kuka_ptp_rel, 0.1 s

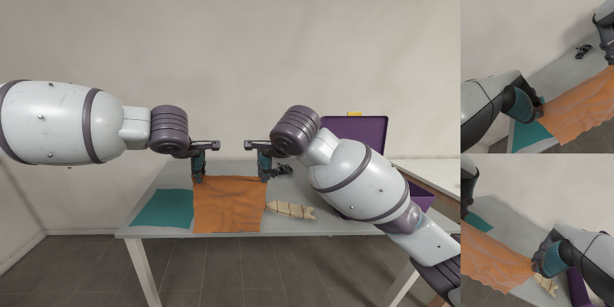R joints 90 35 -42 120 38 -104 52, 734 -115 1084, 14 1 -99, 99 0 14, 0, tips 20 47 153, 29 61 154, 6 59 154. L joints 145 46 -109 121 60 -70 83, 729 108 1084, 14 0 -99, -99 0 -14, 0, tips 23 -49 154, 31 -63 155, 6 -57 153. Torso joints 403. Base. Head 0 24. Camera 239 0 1389, 91 0 -41, 0 -100 0

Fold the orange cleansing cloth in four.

R: PTP_REL {A1 -0.45, A2 0.01, A3 0.16, A4 0.37, A5 0.70, A6 -0.50, A7 0.20}
L: PTP_REL {A1 -0.32, A2 0.31, A3 -0.02, A4 0.65, A5 0.09, A6 -0.07, A7 0.07}
